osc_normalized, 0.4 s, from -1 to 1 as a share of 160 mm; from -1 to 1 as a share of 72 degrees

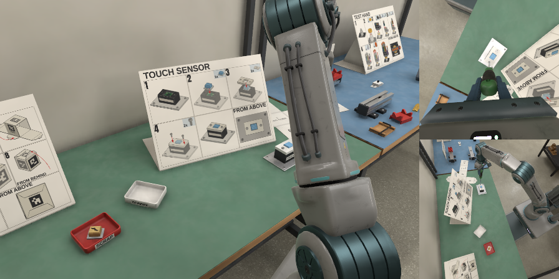R 351 -515 226, 2 -3 -100, 90 43 0, 31. Base. Camera 29 373 636, 50 -67 -54, -79 -61 2

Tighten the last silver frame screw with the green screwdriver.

[0.006, 0.002, 0.060, 0.000, 0.002, 0.177, 0.53, 0.000, 0.000, 0.000]
